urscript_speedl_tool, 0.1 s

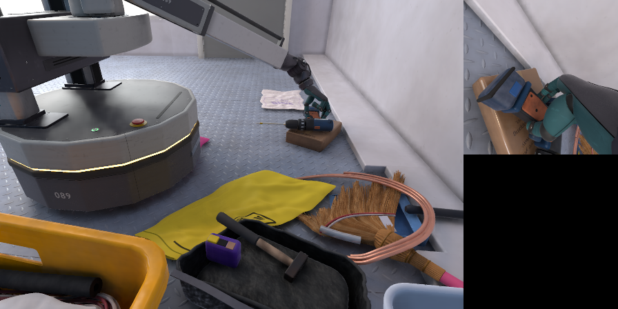R 367 470 1132, -10 95 -28, 97 4 -23, 49, tips 17 15 123, 24 77 123, 6 80 123, -8 28 65, -17 31 56. Camera 559, -1 50 86, 100 1 0

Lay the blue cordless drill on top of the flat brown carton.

speedl(in_tool([0.002, 0.001, 0.009, -0.07, -0.06, 0.02]), a=5)
rq_move(160)
set_thumb([-0.028, -0.098, 0.080])
set_index([0.004, 0.075, 0.022])
set_middle([0.006, 0.063, 0.029])
set_ring([0.000, 0.000, 0.000])
set_little([0.000, 0.000, 0.000])
